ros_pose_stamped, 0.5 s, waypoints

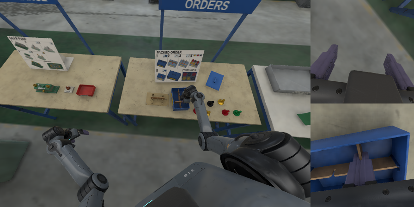R 387 -432 48, 0 0 -100, -88 47 0, 3. L 527 418 135, 0 0 -100, 0 -100 0, 94. Base. Camera 208 -29 925, 31 -18 -93, -51 -86 0
right_pose: {position: {x: 0.3865, y: -0.4317, z: 0.0482}, orientation: {x: 0.515, y: -0.857, z: 0.001, w: 0.001}}
right_gripper: {position: 0.0030}
left_pose: {position: {x: 0.5275, y: 0.4180, z: 0.1351}, orientation: {x: 1.000, y: 0.000, z: 0.000, w: 0.000}}
left_gripper: {position: 0.0940}
base: {forward: 0.0000, left: 0.0000, turn_left: 0.000}

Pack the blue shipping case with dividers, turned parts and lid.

right_pose: {position: {x: 0.3862, y: -0.4312, z: 0.0328}, orientation: {x: 0.515, y: -0.857, z: 0.002, w: 0.001}}
right_gripper: {position: 0.0140}
left_pose: {position: {x: 0.5275, y: 0.4181, z: 0.1351}, orientation: {x: 1.000, y: 0.000, z: 0.000, w: 0.000}}
